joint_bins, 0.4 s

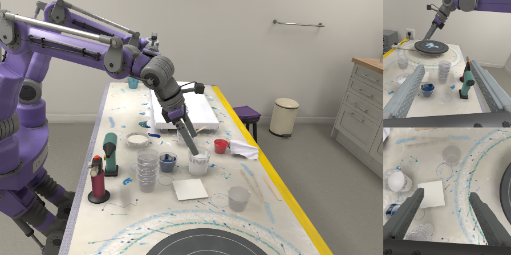R joints 26 20 87 21 59 156, 579 -403 247, 48 4 -88, -11 -99 -11, 80. L joints 13 18 103 83 104 94, 470 57 340, -3 -99 -12, -97 0 24, 80. Torso joints 276. Camera 413 -1167 682, 18 88 -45, 98 -16 9

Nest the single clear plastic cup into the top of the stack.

119 175 138 127 120 109 255 128 128 128 128 128 128 255 128
